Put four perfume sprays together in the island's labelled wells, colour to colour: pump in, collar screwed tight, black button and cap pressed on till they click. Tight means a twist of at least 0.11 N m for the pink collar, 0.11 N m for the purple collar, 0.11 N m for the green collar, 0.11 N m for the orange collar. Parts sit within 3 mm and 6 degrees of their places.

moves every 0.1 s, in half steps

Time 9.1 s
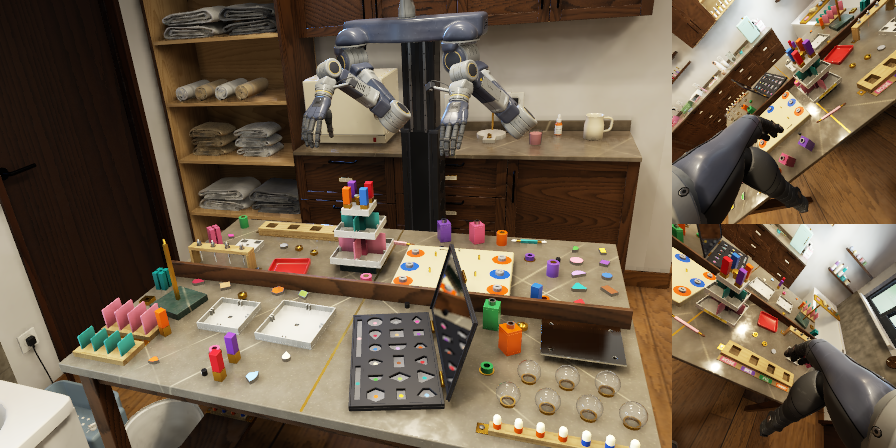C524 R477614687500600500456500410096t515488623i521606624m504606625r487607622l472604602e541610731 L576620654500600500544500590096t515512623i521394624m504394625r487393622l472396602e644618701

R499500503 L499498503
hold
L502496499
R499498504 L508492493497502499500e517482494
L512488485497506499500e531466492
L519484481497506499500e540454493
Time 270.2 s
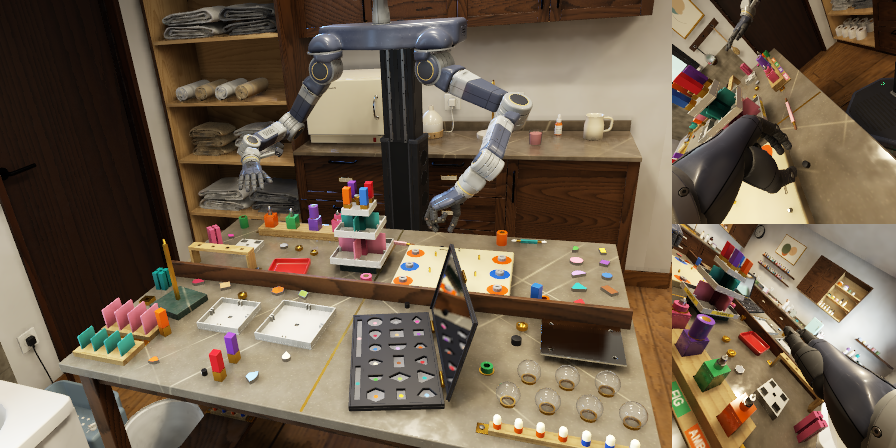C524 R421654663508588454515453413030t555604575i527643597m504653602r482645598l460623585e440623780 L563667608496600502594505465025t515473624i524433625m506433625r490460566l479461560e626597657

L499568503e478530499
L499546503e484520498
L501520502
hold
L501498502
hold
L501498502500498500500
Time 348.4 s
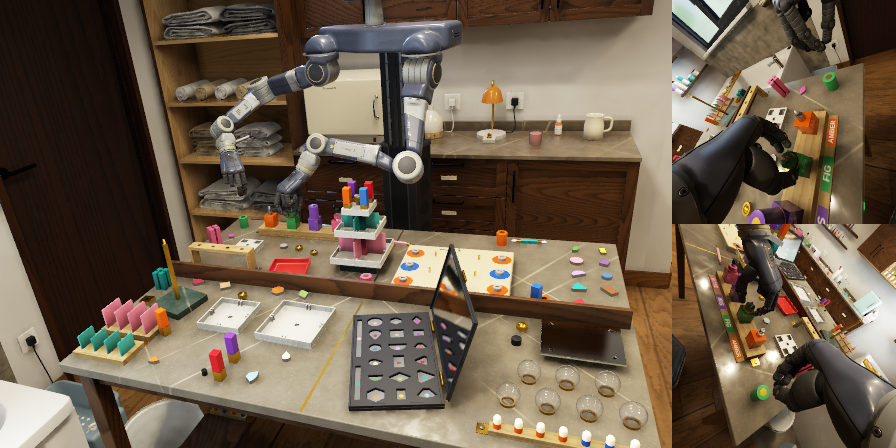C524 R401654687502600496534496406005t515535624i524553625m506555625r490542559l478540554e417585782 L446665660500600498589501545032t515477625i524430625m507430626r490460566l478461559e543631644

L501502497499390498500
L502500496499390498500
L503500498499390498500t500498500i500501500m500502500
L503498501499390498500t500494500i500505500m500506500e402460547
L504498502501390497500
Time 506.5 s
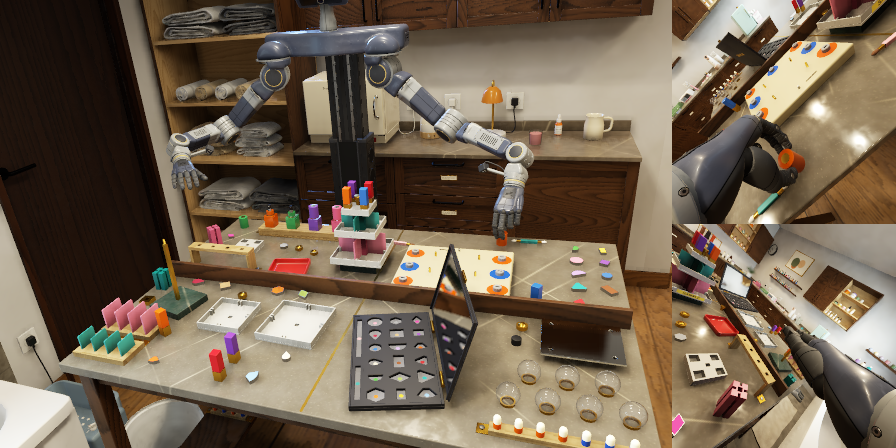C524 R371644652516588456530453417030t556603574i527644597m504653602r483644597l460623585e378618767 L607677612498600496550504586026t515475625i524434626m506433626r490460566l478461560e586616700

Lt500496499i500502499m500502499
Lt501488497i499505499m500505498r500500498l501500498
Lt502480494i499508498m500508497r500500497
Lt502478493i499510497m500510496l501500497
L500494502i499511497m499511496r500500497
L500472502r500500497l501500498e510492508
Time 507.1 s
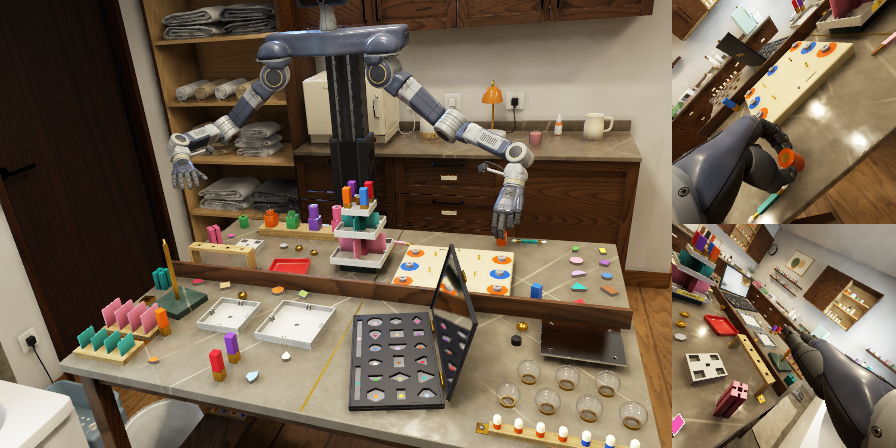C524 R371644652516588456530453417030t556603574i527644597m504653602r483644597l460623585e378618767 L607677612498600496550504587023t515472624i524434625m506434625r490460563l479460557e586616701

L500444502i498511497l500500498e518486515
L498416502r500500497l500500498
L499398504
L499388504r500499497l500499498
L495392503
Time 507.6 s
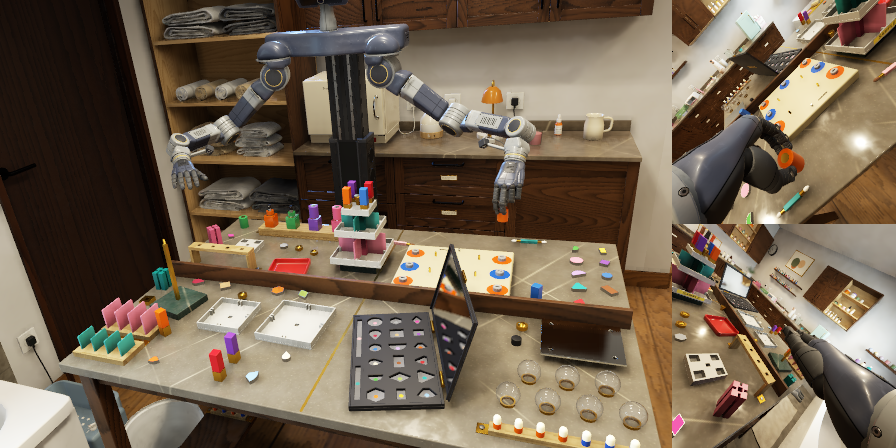C524 R371644652516588456530453417030t556603574i527644597m504653602r483644597l460623585e378618767 L607658612498600496550504587023t515472624i524435625m505434625r490460559l479460554e592611704

L483404506500504500500e521470503
L468424511500508500500r500499498l500499498e516478507
L445450520500514500500e505498513
L422474526500518502500e495516515
L405492531500520502500r500498499e488528519
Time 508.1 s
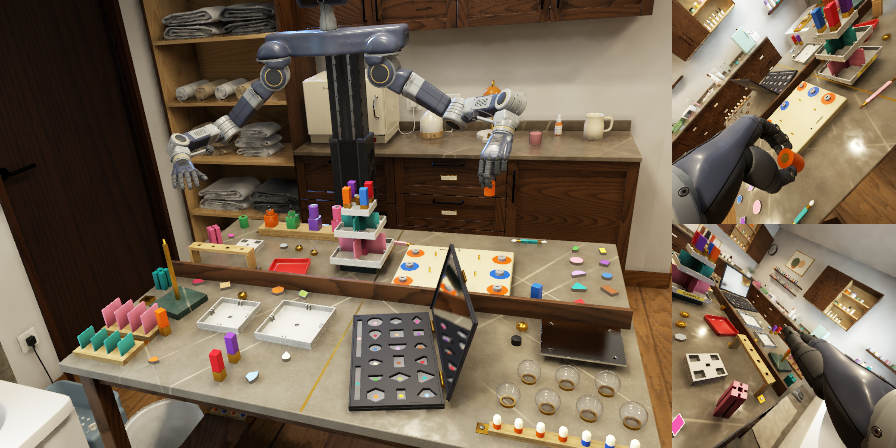C524 R371644652516588456530453417030t556603574i527644597m504653602r483644597l460623585e378618767 L595637616498600496558504581023t515472624i524435625m505434625r490459556l478459551e594609708

L397500533500522500500e484530518
L395504534500524500500e481530515
L395506534500524502500e482528510
L393506534500524502500e481526506
L393504536500524500500e480524502
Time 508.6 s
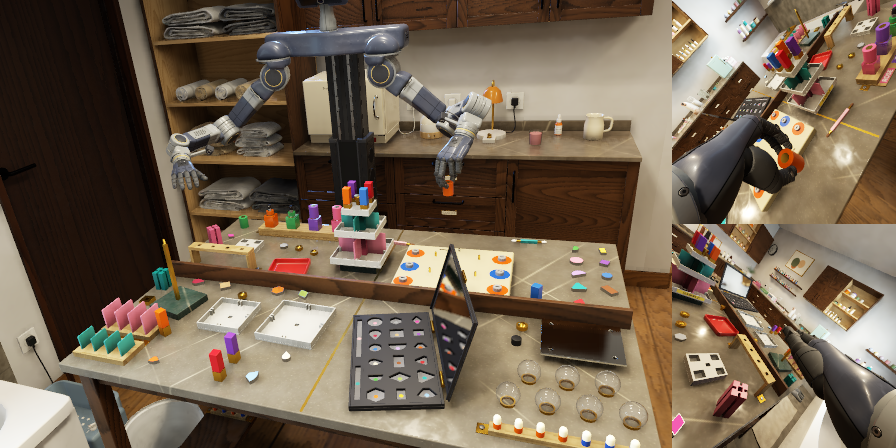C524 R370644652516588456530453417030t556603574i527644597m504653602r483644597l460623585e378618767 L566638624497600497574504567023t515472624i524435625m505434625r490457556l478459551e589617712

L395504534500524500500e479520498
L395504534500524502500e480518492
L395504534500524502500e481516490
L395504534500524500500e482516484
L395504534500524500500e481514480
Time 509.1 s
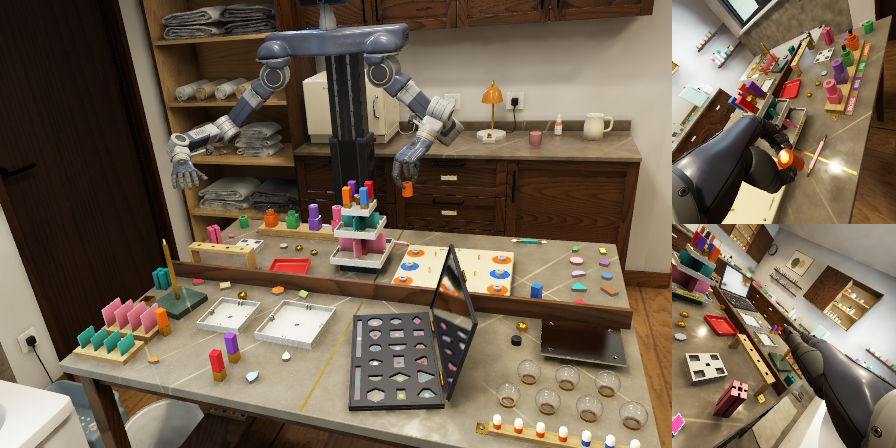C524 R370644652516588456530453417030t556603574i527644597m504653602r483644597l460623585e378618767 L537639633497600497587504548023t515472624i524435625m505434625r490457556l478459551e584622710

L397504535500524502500e480510476
L397504533500522502500e479508472
L397504533500522500500e478506464
L395504534500524500500e476504458
L395504534500524502500e473502453
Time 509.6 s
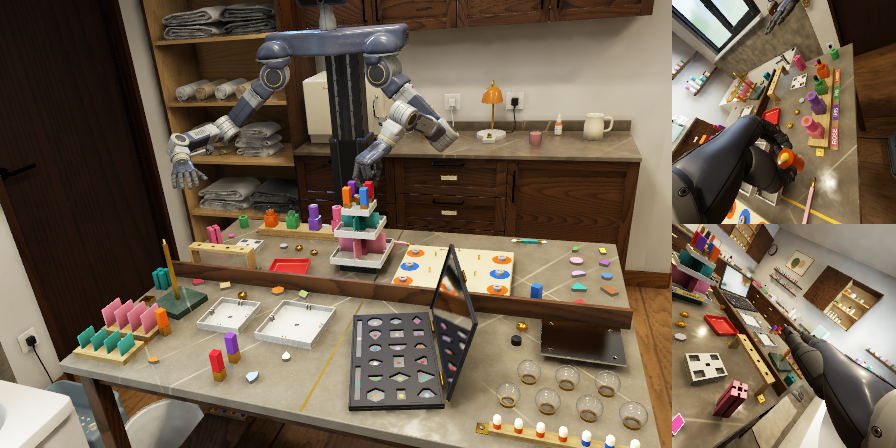C524 R370644652516588456530453417030t556603574i527644597m504653602r483644597l460623585e378618767 L511641641497600498595504530023t515472624i524435625m505434625r490457556l478459551e578624702

L395504534500524502500e470500449
L397504535500524500500e465496444
L397504533498522500500e458494442
L397504533498522502500e452492439
L397504533500524502500e445488438
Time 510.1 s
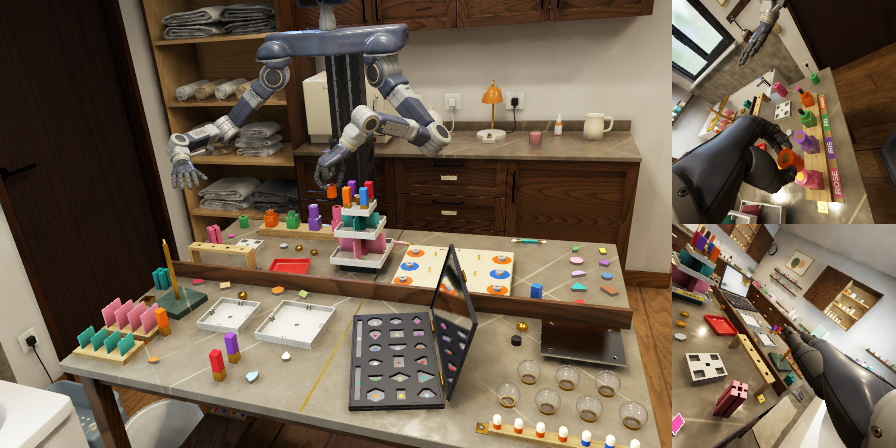C524 R370644652516588456530453417030t556603574i527644597m504653602r483644597l460623585e378618767 L481642650496600499600504508023t515472624i524435625m505434625r490457556l478459551e568622686

L397504533500524502500e438486440
L397504533498524500500e430484442
L397504535498522500500e424482445
L397504535500522502500t501480494i497512496m501511496e419478450
L397504533500524502500
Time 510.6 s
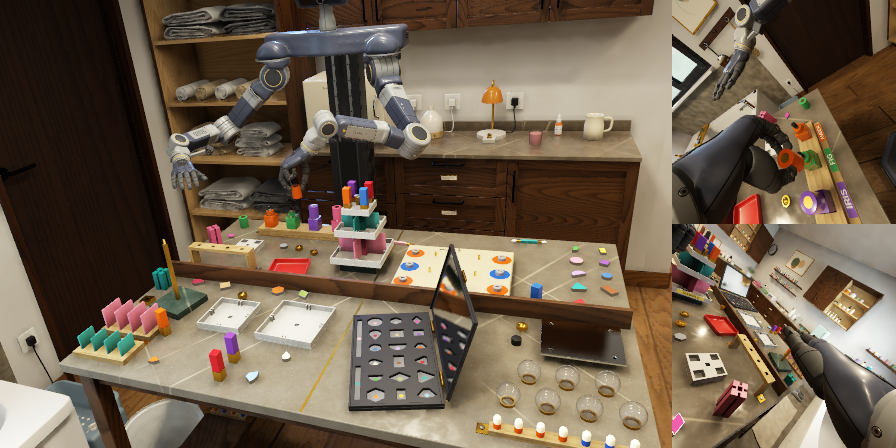C524 R370644652516588456530453417030t556603574i527644597m504653602r483644597l460623585e378618767 L453644659497600500599503485023t515472624i524435625m505434625r490457556l478459551e548617670

L396504531498524502500
L403504532498522502500
L428512524500516502500
L456520514500510502500
L483516506
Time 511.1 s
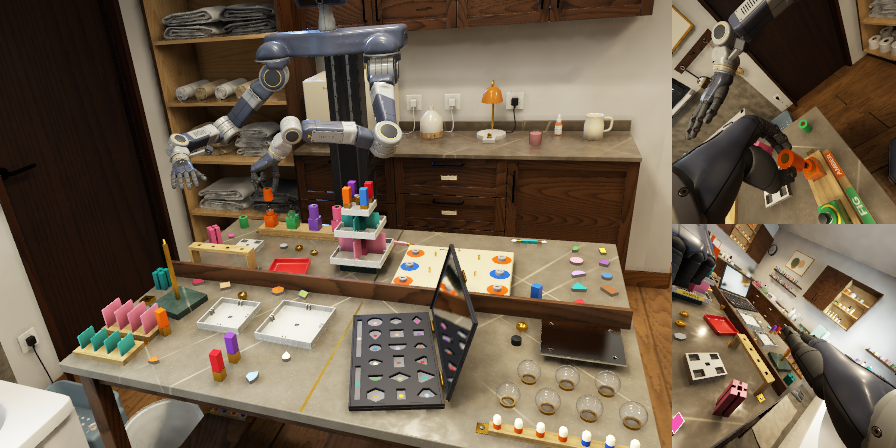C524 R370644652516588456530453417030t556603574i527644597m504653602r483644597l460623585e378618767 L427647667497600501594504466023t515473624i523435625m507434625r490457556l478459551e527613665

hold
hold
hold
hold
hold
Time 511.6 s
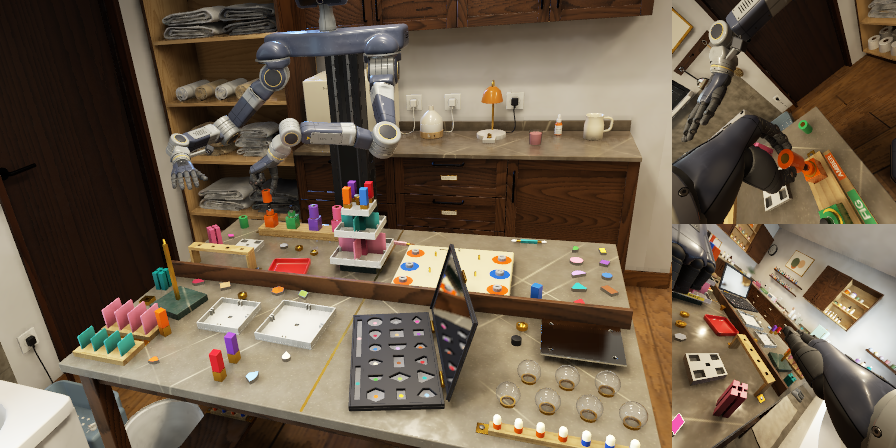C524 R370644652516588456530453417030t556603574i527644597m504653602r483644597l460623585e378618767 L426648667496600501594504466023t515473624i523435625m507434625r490457556l478459551e527613665

hold
L506498501i499511497m499510496
hold
hold
hold
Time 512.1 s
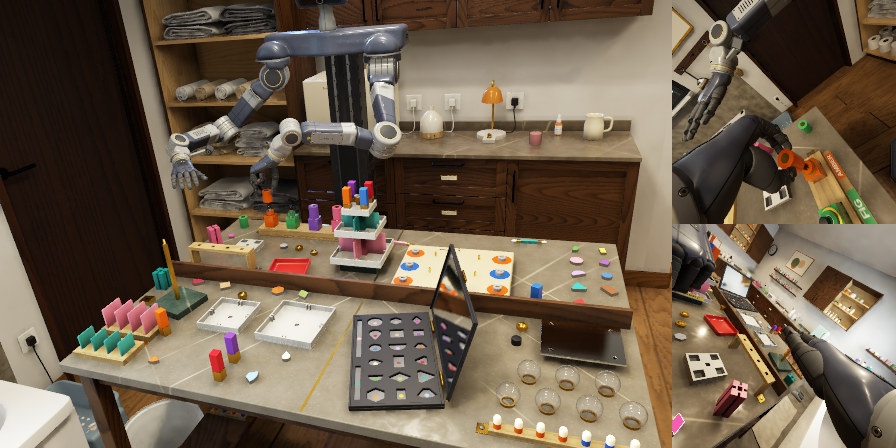C524 R370644652516588456530453417030t556603574i527644597m504653602r483644597l460623585e378618767 L427648667496600501594504466023t515473624i524435625m506434625r490457556l478459551e527613665

L502514502500500502500
L502530502e506510507
L504538501502500502500e506512509
L504536501e507514511
L504530501500500502500
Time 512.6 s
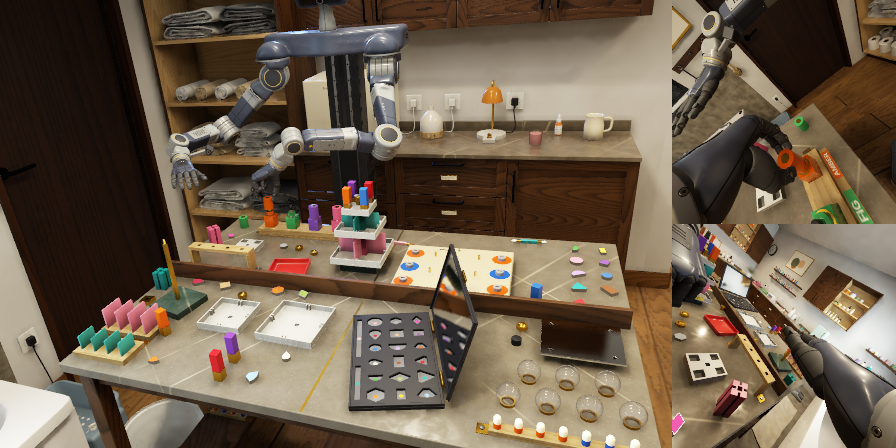C524 R370644652516588456530453417030t556603574i527644597m504653602r483644597l460623585e378618767 L427656667495600502594506466023t515473624i524435625m506434625r490457556l478459551e528616667

L504522501t503479494
L504512501
hold
hold
L504488501
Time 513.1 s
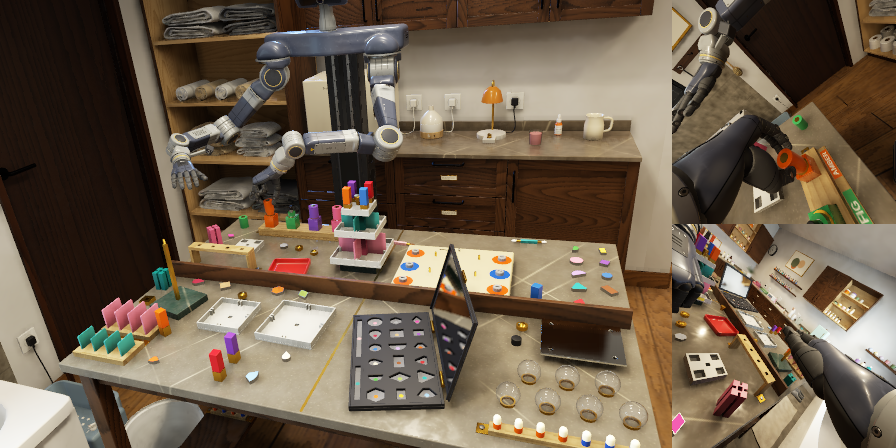C524 R370644652516588456530453417030t556603574i527644597m504653602r483644597l460623585e378618767 L427657667494600502594507466023t514472624i524435625m506434625r490457556l478459551e529617668

L504468501
L502452502
L503450503
L503468503
hold
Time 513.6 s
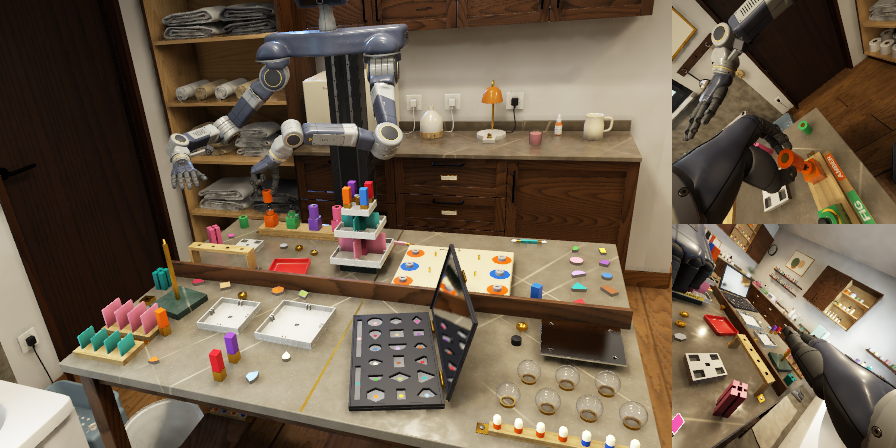C524 R370644652516588456530453417030t556603574i527644597m504653602r483644597l460623585e378618767 L427648667494600502594506466023t515473624i524435625m506434625r490457556l478459551e528614666

hold
hold
hold
L504516501
L504530501500500502500
L502536502e504512509
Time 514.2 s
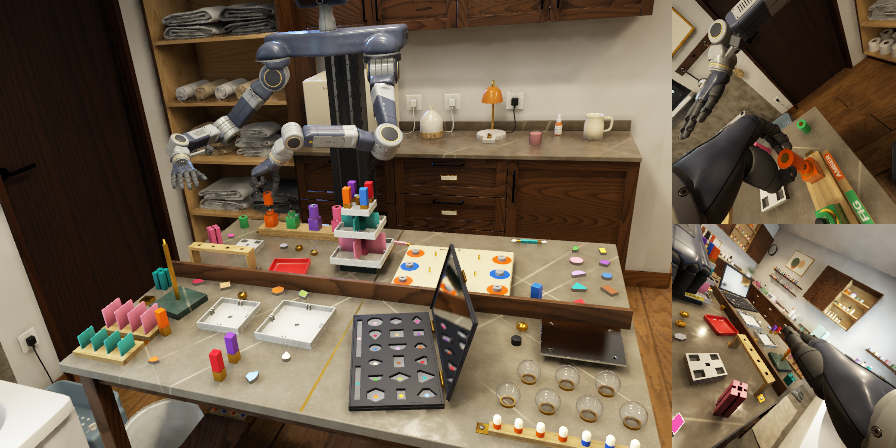C524 R370644652516588456530453417030t556603574i527644597m504653602r483644597l460623585e378618767 L427651667494600503594507466023t515473624i524435625m506434625r490457556l478459551e528616667

L502536500500500502500e504508507
L502532502
L502522502
L502510502
hold
